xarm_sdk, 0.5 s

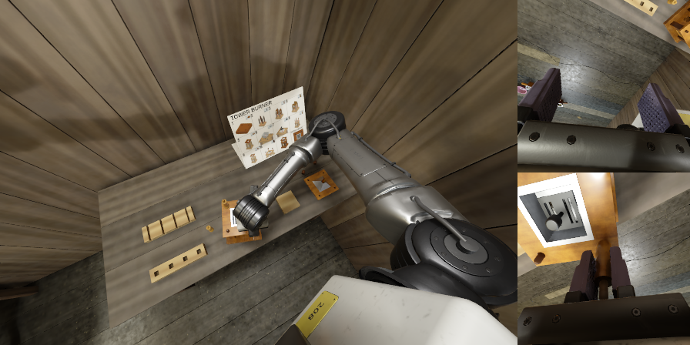R 308 -98 1018, 0 0 -100, -53 -85 0, 18. L 352 380 1466, 0 0 -100, 0 -100 0, 94. Base. Head -40 63. Camera 208 -41 1646, 35 -29 -89, -65 -76 0
right.set_servo_cartesian([308.5, -98.4, 1017.8, -179.8, -0.1, -32.3])
right.set_gripper_position(163)
left.set_servo_cartesian([351.8, 380.3, 1466.5, 180.0, 0.0, 0.0])
left.set_gripper_position(850)
base.move(0.0, 0.0, 0.0)
head.move(-40.2, 62.9)

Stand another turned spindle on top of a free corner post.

right.set_servo_cartesian([308.5, -98.3, 1014.6, -180.2, -0.1, -32.3])
right.set_gripper_position(289)
base.move(0.1, 0.2, 0.0)
head.move(-40.1, 62.9)
